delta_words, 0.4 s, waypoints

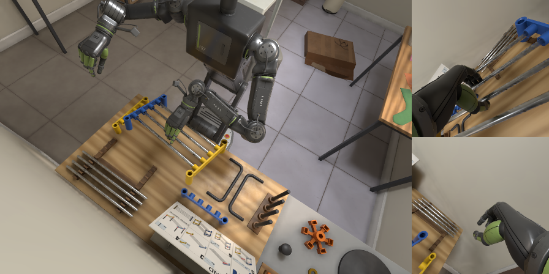R -338 634 573, -23 91 -34, -35 -41 -85, 7, tips 15 31 125, 16 63 125, 6 43 74, -10 40 66, -22 39 59. L -43 839 450, 0 98 -20, 68 15 72, 51, tips 15 -13 124, 21 -79 125, 4 -80 126, -12 -81 122, -32 -112 97. Base. Camera 1037, 10 89 45, 99 -11 0

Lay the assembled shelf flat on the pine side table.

R right 0 close 1t501500499i500500500m500500500r500500500l500500500 L right 1 down 92 away 6 tipaway 9 ccw 7 tipleft 1 close 15t499471494i500513498m500511498r500504499l500500500 B500500500
